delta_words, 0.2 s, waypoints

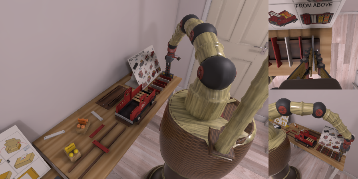R 342 735 1264, 0 100 0, 56 0 83, 4. Base. Camera 799, 1 60 80, 100 -1 0

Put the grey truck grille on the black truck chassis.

R left 6 up 25 near 8 tipaway 0 close 4 B500500500
